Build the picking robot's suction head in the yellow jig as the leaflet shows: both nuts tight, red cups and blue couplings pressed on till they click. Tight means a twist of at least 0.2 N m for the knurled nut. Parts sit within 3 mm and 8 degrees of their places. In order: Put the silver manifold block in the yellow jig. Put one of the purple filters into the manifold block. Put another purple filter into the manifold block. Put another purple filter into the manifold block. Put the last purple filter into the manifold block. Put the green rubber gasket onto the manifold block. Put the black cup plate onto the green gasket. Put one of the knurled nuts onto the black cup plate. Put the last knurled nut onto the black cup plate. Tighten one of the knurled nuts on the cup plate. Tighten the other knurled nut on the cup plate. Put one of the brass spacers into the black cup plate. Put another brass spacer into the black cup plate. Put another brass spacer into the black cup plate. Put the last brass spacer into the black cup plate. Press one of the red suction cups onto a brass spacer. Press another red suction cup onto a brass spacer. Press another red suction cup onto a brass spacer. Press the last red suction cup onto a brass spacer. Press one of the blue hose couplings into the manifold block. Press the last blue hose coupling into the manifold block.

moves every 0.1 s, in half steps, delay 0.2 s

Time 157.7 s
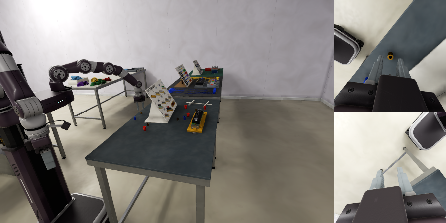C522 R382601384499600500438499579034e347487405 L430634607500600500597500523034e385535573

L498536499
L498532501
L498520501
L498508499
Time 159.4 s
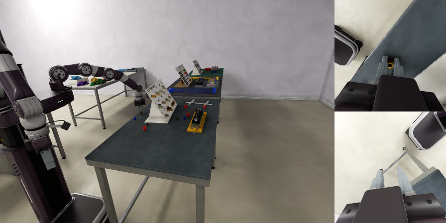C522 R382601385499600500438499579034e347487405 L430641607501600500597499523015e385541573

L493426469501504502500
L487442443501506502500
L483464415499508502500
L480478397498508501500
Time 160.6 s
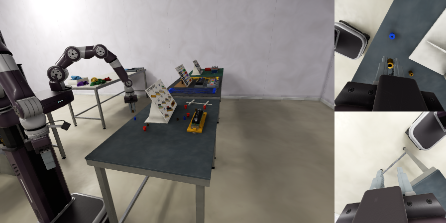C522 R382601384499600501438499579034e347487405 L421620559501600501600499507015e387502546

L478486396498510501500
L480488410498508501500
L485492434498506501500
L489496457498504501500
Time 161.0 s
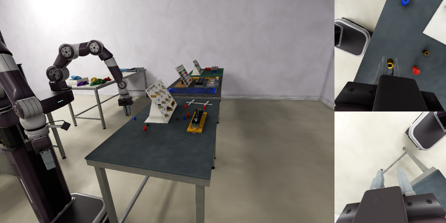C522 R382601384499600501438499579034e347487405 L417618537500600501600500500015e386497532

L496498478
hold
hold
hold
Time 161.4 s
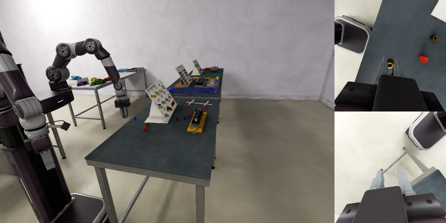C522 R382601384499600501438499579034e347487405 L416617529500600500600500498015e386496528

hold
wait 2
B499497505
B498492513
B496487522
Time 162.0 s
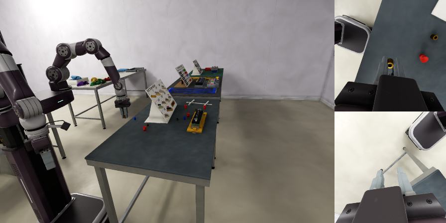C522 R382601384499600501438499578034e347487405 L416617529500600500600500498015e386496528

B495481531
L495496497 B494476540
B492471549
B491466556
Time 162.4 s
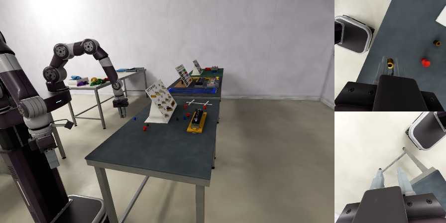C522 R385601386499600500432499574034e350487403 L409617532500600500600500505015e378496529

B491462563
B491459569
B490455575
B489453578
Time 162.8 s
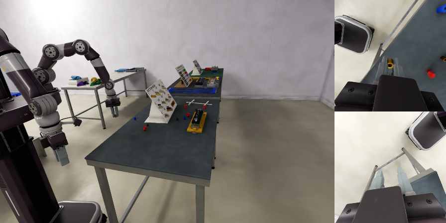C522 R394601389499600500421499561034e356487400 L392617538500600500598500522015e361496529

B489451581
B489450583
B488449585
B488450584
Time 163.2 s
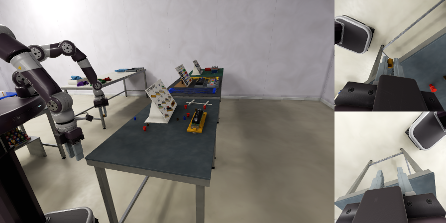C522 R404601396499600500409499541034e365487398 L368617540500600500590500544015e339496525

B489450582
B489452580
B490455576
B490457572
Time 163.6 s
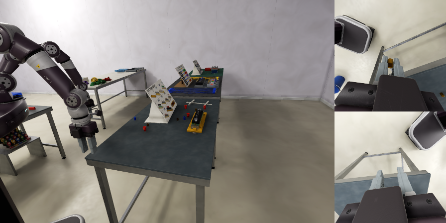C522 R413601405499600500402499518034e374487398 L343617536500600500576500564015e319496515

B491461565
B491464559
B492468552
B493474543
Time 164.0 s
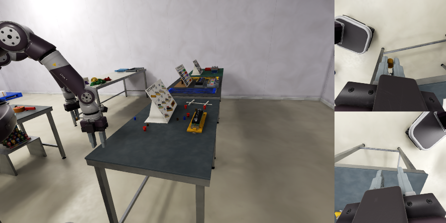C522 R419601415499600500400499497034e382487400 L323617529500600500562500579015e305496503

B494479536
B496485527
B498490517
hold
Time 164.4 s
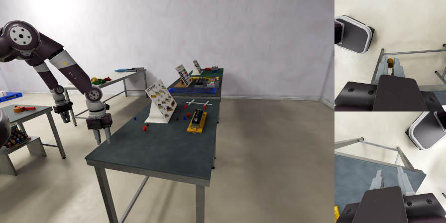C522 R421601421499600500401499485034e386487401 L312617522500600500552500586015e298496496

B500496502
B500492502
B500486505
B501480507
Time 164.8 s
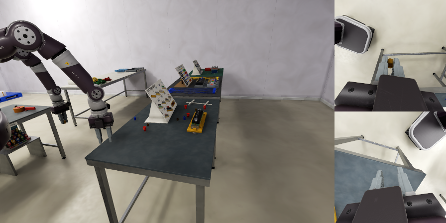C522 R422601423499600499401499483034e388487401 L311617521500600500550500587015e298496494

B502473510
B503467512
B503462513
B503457515
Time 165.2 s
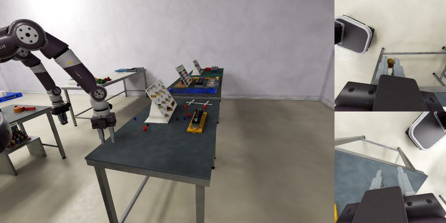C522 R428601419499600499402499480034e396487396 L314617515500600500547500588015e303496487

B503451518
B504446519
B504442520
B505438522
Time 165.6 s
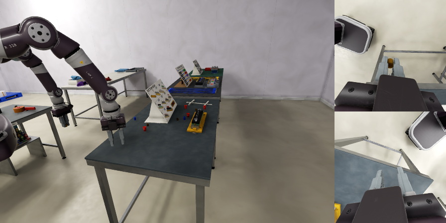C522 R441601414499600499403499476034e411487389 L323617504500600500543500590015e314496475

B505434524
B506432524
B506429525
B506427526
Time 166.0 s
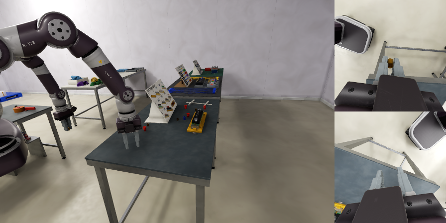C522 R461601406499600499405499469034e432487380 L337617489500600500537500593015e330496459

B506426526
B506426526
B506424527
B506425527
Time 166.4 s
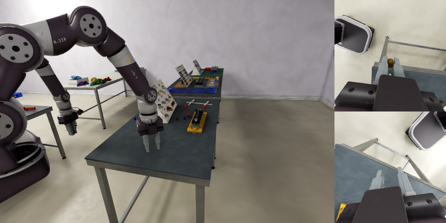C522 R484601400499600499407499462034e458487371 L354617473500600500530500595015e349496442

B506425527
B506426526
B506428525
B506430525
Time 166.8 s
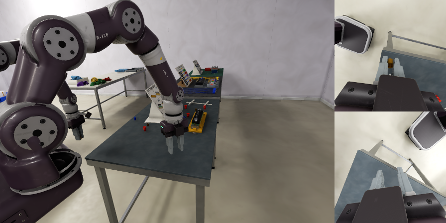C522 R507601395499600499411499455034e483487364 L372617457500600500522500597015e370496426

B505434524
B505437522
B505441520
B504444520
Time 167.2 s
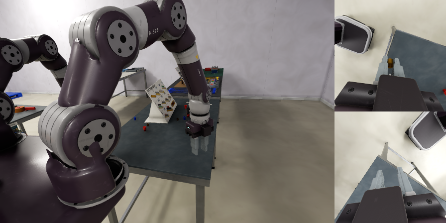C522 R530601392499600499414499449034e507487360 L391617445500600500515500599015e390496414

B503450518
B503455516
B503460514
B503465513
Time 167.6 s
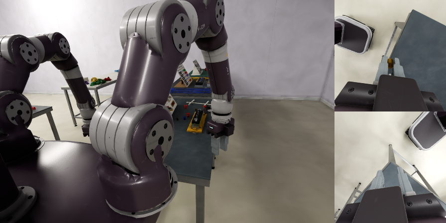C522 R547601391499600499417499444034e525487357 L405617435500600500510500600015e405496405

B502471510
B502477508
B501484506
B501490504
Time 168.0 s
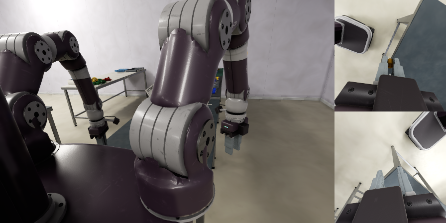C522 R558601391499600499419499441034e536487356 L415617431500600500506500600015e415496401

hold
B500496501
B500492503
B501485506
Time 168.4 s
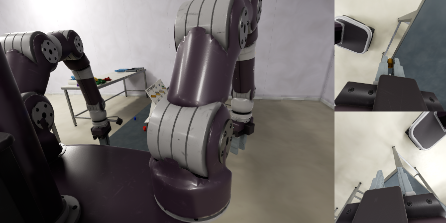C522 R560601391499600499420499440034e539487356 L417617429500600500505500600015e417496400

B502478508
B502471510
B502465513
B503460515
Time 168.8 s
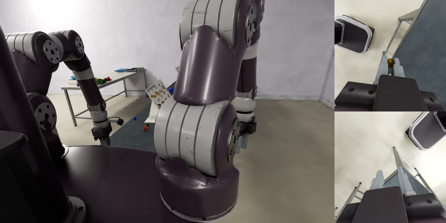C522 R565601391500600499421499439034e546487356 L421617427500600500504500600015e424496397

B503455517
B503450518
B504445520
B505441522
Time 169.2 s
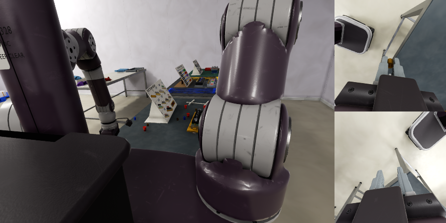C522 R579601392500600499424499435034e562487356 L433617421500600500499500600015e437496390

B505437523
B505433524
B506431525
B506428527
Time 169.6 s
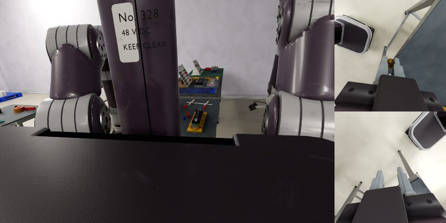C522 R598601394500600499428499431034e584487357 L451617414500600500493500600015e458496383

B506427528
B506425528
B506425527
B506425527
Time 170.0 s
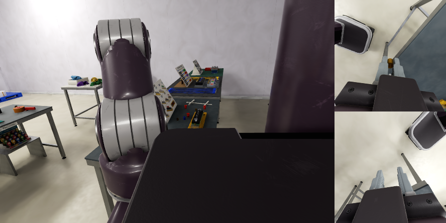C522 R621601398500600499434499425034e610487361 L472617406500600500485500599015e482496377

B507425528
B507426528
B506428527
B505431525
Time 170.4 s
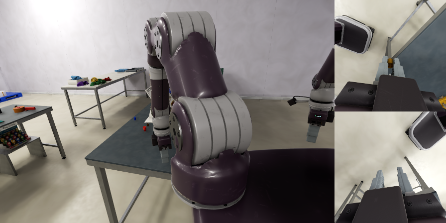C522 R644601405500600499440499420034e637487367 L495617401500600500477500597015e507496372

B505432525
B505436524
B505440522
B505443521
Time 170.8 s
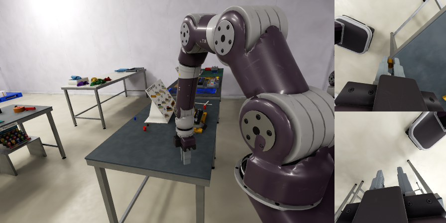C522 R665601412500600499446499416034e660487374 L517617397500600500469500595015e530496369

B504447519
B503453517
B503458516
B503464513
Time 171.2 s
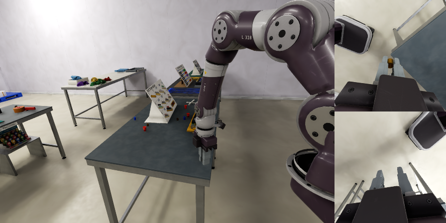C522 R682601420500600499451499413034e678487380 L535617396500600500464500593015e549496368

B502470511
B501476509
B501482507
B501488504
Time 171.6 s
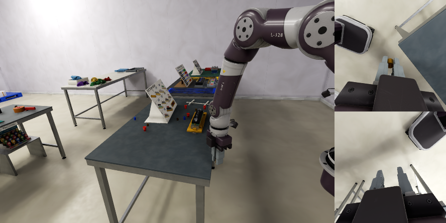C522 R691601425500600499455499411034e688487385 L546617395500600500460500592015e560496368

B501494502
B502497502
B505496506
B509492511
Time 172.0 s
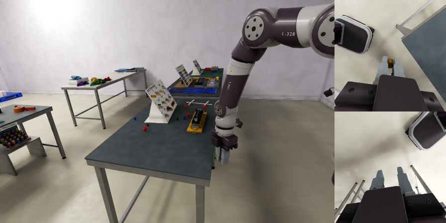C522 R694601426500600499456499410034e691487386 L549617395500600500459500591015e562496369

B514487515
B518482519
B523478524
B527475529
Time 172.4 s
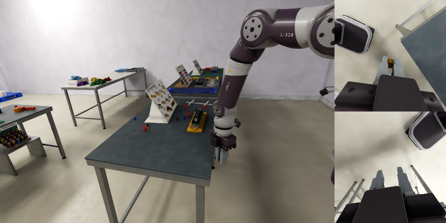C522 R693601433500600499459499409034e691487395 L548617396500600500456500590015e564496372

B531472534
B534469538
B538466541
B542462544
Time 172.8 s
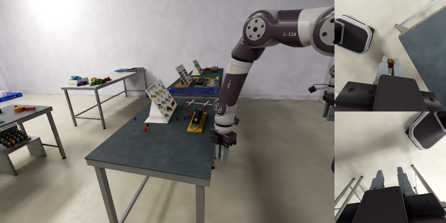C522 R690601451500600499467499406034e691487413 L550617402500600500448500586015e567496378

B545460548
B548458551
B550456553
B551454555
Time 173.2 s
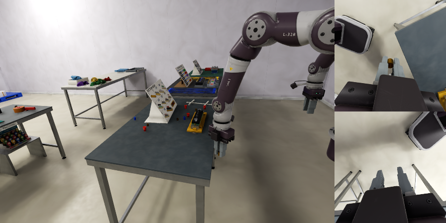C522 R682601477500600499480499402034e689487441 L550617409500600500437500578015e570496389

B554452557
B556451559
B556451559
B556451560
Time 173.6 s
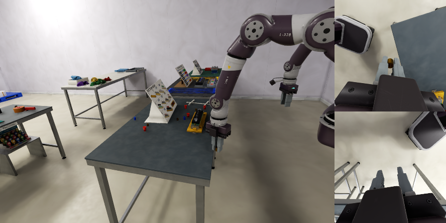C522 R669601507500600499497499400034e680487473 L549617419500600500425500566015e572496402

B557450560
B557450560
B557450560
B556451559
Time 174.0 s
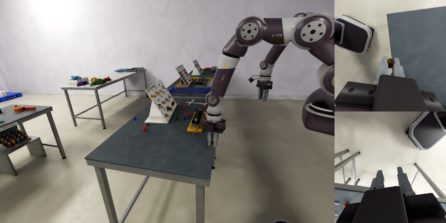C522 R648601537500600499514499401034e666487505 L546617429500600500415500552015e572496416

B555452558
B553454557
B551455555
B548457551
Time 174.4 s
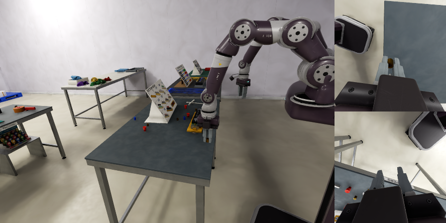C522 R623601562501600499531499405034e646487533 L542617438500600500407500537015e569496430

B546459548
B543462546
B540464543
B536467539
